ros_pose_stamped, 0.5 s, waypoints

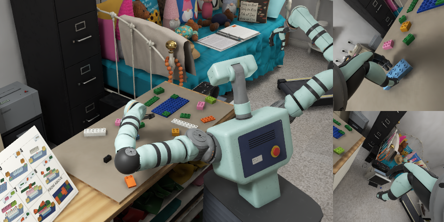R 392 -429 299, 0 0 -100, 100 0 0, 50, tips 13 8 104, 20 70 105, 5 71 105. L 456 356 43, -1 0 -100, -100 -4 1, 32, tips 13 -16 105, 20 -61 105, 5 -61 105. Base. Camera -896 1015 1092, 72 -46 -53, -54 -84 -1
right_pose: {position: {x: 0.3919, y: -0.4288, z: 0.2990}, orientation: {x: -0.707, y: -0.707, z: 0.000, w: 0.001}}
right_gripper: {position: 0.0500}
right_thumb: {thumb_x: 0.0127, thumb_y: 0.0080, thumb_z: 0.1043}
right_index: {index_x: 0.0198, index_y: 0.0705, index_z: 0.1055}
right_middle: {middle_x: 0.0052, middle_y: 0.0708, middle_z: 0.1051}
left_pose: {position: {x: 0.4557, y: 0.3559, z: 0.0429}, orientation: {x: 0.722, y: -0.692, z: -0.002, w: 0.001}}
left_gripper: {position: 0.0324}
left_thumb: {thumb_x: 0.0128, thumb_y: -0.0162, thumb_z: 0.1048}
left_index: {index_x: 0.0196, index_y: -0.0611, index_z: 0.1052}
left_middle: {middle_x: 0.0050, middle_y: -0.0614, middle_z: 0.1049}
base: {forward: 0.0000, left: 0.0000, turn_left: 0.000}

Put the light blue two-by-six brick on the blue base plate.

right_pose: {position: {x: 0.3916, y: -0.4289, z: 0.2990}, orientation: {x: -0.707, y: -0.707, z: 0.000, w: 0.002}}
right_gripper: {position: 0.0497}
right_thumb: {thumb_x: 0.0128, thumb_y: 0.0085, thumb_z: 0.1046}
right_middle: {middle_x: 0.0052, middle_y: 0.0715, middle_z: 0.1052}
left_pose: {position: {x: 0.4552, y: 0.3560, z: 0.0317}, orientation: {x: 0.722, y: -0.692, z: -0.002, w: 0.002}}
left_gripper: {position: 0.0124}
left_thumb: {thumb_x: 0.0138, thumb_y: -0.0281, thumb_z: 0.1026}
left_index: {index_x: 0.0194, index_y: -0.0535, index_z: 0.1042}
left_middle: {middle_x: 0.0051, middle_y: -0.0547, middle_z: 0.1038}
base: {forward: 0.0001, left: 0.0000, turn_left: 0.000}
